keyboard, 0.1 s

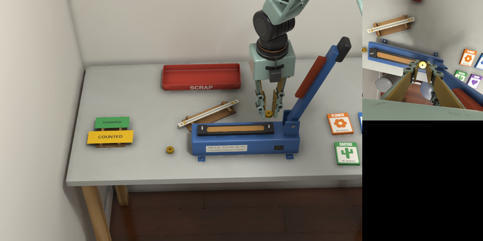R 200 1337 1313, 1 100 0, 99 -1 10, 25. Base. Camera 1486, -4 72 69, 100 5 0

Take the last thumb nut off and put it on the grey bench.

> a1 w10 e8 x3
